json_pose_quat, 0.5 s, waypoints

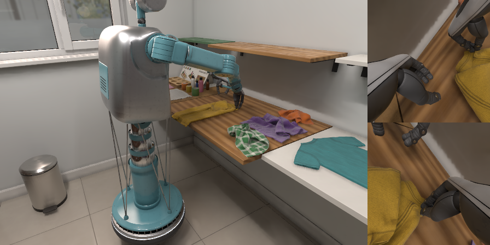R 637 -73 803, -3 -1 -100, 95 29 -3, 0, tips 15 38 124, 21 50 125, 5 48 125. L 636 81 859, 0 0 -100, -96 30 0, 36, tips 15 -21 125, 21 -72 126, 4 -72 126. Base. Camera -348 -1116 1328, 45 79 -41, 87 -50 -2
{"right": {"position": [0.637, -0.073, 0.803], "rotation": [0.010, -0.594, -0.805, 0.014], "gripper": 0.000, "thumb": [0.015, 0.038, 0.124], "index": [0.021, 0.050, 0.125], "middle": [0.005, 0.048, 0.125]}, "left": {"position": [0.636, 0.081, 0.859], "rotation": [0.000, -0.593, 0.805, -0.002], "gripper": 0.036, "thumb": [0.015, -0.021, 0.125], "index": [0.021, -0.072, 0.126], "middle": [0.004, -0.072, 0.126]}, "base": [0.000, 0.000, 0.000]}

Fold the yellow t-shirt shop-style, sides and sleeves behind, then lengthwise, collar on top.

{"right": {"position": [0.634, -0.086, 0.812], "thumb": [0.021, 0.076, 0.104], "index": [0.018, 0.024, 0.112], "middle": [0.005, 0.035, 0.117]}, "left": {"position": [0.636, 0.082, 0.859], "rotation": [0.001, -0.593, 0.805, -0.002], "gripper": 0.037, "thumb": [0.015, -0.021, 0.124]}}
